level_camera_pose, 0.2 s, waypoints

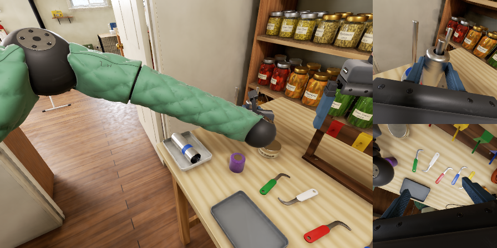R 317 221 278, 0 100 0, 93 0 -36, 110. L 229 356 579, 22 23 95, 97 0 -23, 43. Camera 481, -2 58 81, 100 4 0
R579555320500600500593500464110 L557589395522523595597500477043

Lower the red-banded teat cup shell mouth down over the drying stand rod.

R579555319500600500593500464110 L557590395522523595597500477031
